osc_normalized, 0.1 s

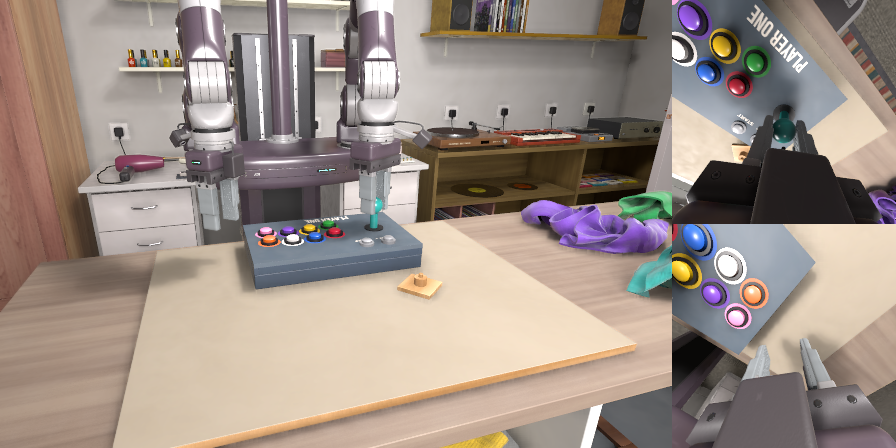R 396 -186 105, 0 0 -100, 79 -62 0, 45. L 404 97 107, 0 0 -100, -54 84 0, 31. Base. Camera 1133 -192 353, -90 26 -34, 28 96 0

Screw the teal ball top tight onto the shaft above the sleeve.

[0.000, 0.000, 0.000, 0.000, 0.000, 0.000, 0.05, 0.001, -0.002, 0.000, -0.002, 0.003, -0.329, 0.46, 0.000, 0.000, 0.000]
